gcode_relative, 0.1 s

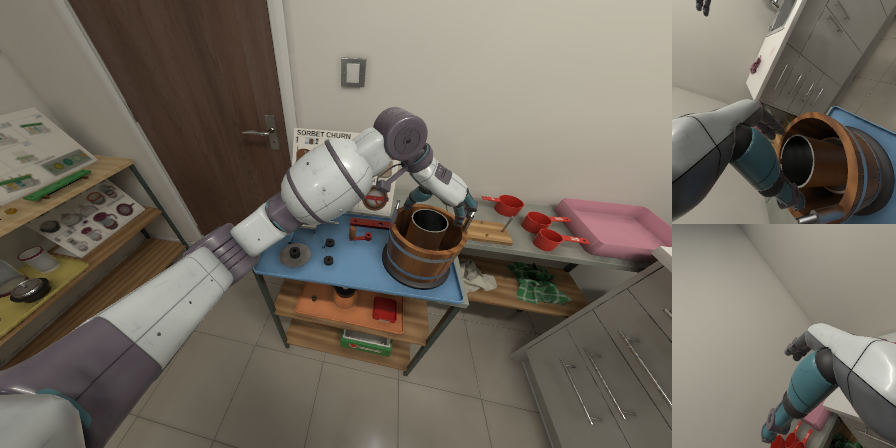R 458 -625 472, 94 29 -19, 34 -89 30, 119, tips 21 -14 152, 30 130 154, 6 130 155. L 708 -159 215, 41 -10 -91, 24 97 1, 107, tips 21 6 153, 30 -122 155, 6 -122 154. Base. Head 10 43. Camera 220 14 589, 72 13 -68, 17 -99 0

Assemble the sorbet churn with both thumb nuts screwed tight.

T2 G91 G1 X-0.4 Y0.3 Z1.5 A0.0 B0.0 C0.0 S107.3
